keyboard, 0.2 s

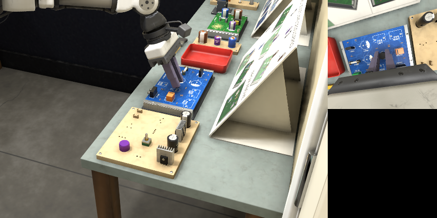R 37 559 914, 37 92 -14, -35 0 -94, 16. Base. Camera 612, 0 58 81, 100 -1 0

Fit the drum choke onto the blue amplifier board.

> f1 x16
